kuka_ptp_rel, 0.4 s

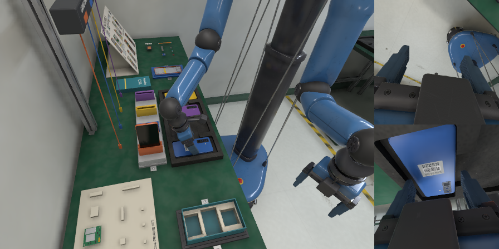R joints -27 25 53 18 -92 50, 436 39 46, -35 16 -92, -43 -90 0, 83. L joints 43 3 111 0 -114 -43, 345 460 182, 0 0 -100, 0 -100 0, 94. Torso joints 806. Base. Camera 778 427 713, -42 -53 -73, -80 60 3

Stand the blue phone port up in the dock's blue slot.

R: PTP_REL {A1 -0.01, A2 1.14, A3 -3.68, A4 -0.06, A5 2.37, A6 -0.99}
L: PTP_REL {A1 0.01, A2 -0.09, A3 0.18, A4 0.00, A5 -0.05, A6 0.00}
